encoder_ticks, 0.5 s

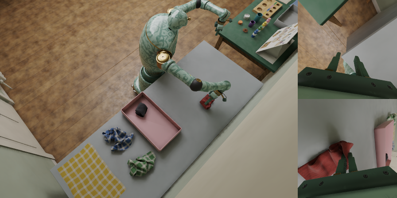R joints 110 37 -123 72 -136 131 -156, 515 -410 846, -44 -51 -74, -49 -56 67, 8. L joints 94 53 -71 97 132 -128 92, 536 305 930, -1 0 -100, 7 -100 0, 42. Torso joints 227. Base. Camera 157 -1112 2322, -8 40 -91, 98 19 0
3297,2472,644,2871,504,3541,278,8,3118,2653,1235,3152,3547,596,3096,42,227,0,0,2048

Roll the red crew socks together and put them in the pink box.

3278,2355,595,2793,500,3563,224,8,3118,2653,1236,3151,3546,597,3095,42,227,0,0,2048
